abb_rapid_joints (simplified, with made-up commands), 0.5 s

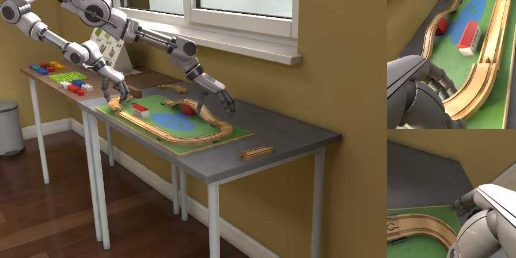R joints 47 -21 17 141 34 -142, 618 74 824, 0 0 -100, 100 0 0, 96, tips 15 -12 123, 26 105 124, 5 106 125, -16 106 122, -40 102 103. L joints -50 12 111 2 -24 10, 166 324 784, -1 0 -100, -100 1 1, 36, tips 15 -22 124, 23 -73 125, 5 -73 125, -12 -43 56, -28 -40 51. Torso joints 566. Base. Camera 888 -1535 1332, -20 92 -33, 98 20 -4
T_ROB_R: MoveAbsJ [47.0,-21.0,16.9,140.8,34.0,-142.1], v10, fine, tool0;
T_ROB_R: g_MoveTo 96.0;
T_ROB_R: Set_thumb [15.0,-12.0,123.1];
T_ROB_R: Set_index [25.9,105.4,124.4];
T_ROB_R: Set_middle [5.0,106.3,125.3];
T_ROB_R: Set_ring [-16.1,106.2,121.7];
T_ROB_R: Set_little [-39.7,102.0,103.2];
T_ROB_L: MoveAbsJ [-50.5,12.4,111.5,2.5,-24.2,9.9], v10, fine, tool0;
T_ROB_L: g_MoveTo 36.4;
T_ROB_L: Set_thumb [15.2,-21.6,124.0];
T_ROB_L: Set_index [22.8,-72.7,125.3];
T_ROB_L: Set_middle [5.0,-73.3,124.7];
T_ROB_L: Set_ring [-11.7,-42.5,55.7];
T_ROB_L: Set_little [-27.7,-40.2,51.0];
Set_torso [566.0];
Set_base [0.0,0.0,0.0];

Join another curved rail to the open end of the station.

T_ROB_L: MoveAbsJ [-49.9,13.1,110.1,4.5,-22.6,9.9], v20, fine, tool0;
T_ROB_L: g_MoveTo 22.0;
T_ROB_L: Set_thumb [16.4,-35.7,121.0];
T_ROB_L: Set_index [21.9,-64.7,123.9];
T_ROB_L: Set_middle [5.0,-66.2,122.9];
T_ROB_L: Set_ring [-11.6,-42.2,56.0];
T_ROB_L: Set_little [-27.5,-40.2,50.9];
